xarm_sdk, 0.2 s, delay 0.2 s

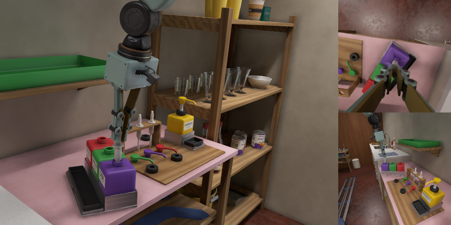R 821 194 230, 19 0 -98, 0 100 0, 11. Base. Camera 158 827 580, 58 -76 -29, -78 -62 7
arm.set_servo_cartesian([820.9, 194.5, 230.5, -179.9, 11.2, 180.0])
arm.set_gripper_position(54)
base.move(0.0, 0.0, 0.0)

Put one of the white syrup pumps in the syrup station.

arm.set_servo_cartesian([821.1, 194.5, 191.8, -180.0, 11.4, 179.9])
arm.set_gripper_position(0)
base.move(0.1, 0.2, 0.0)
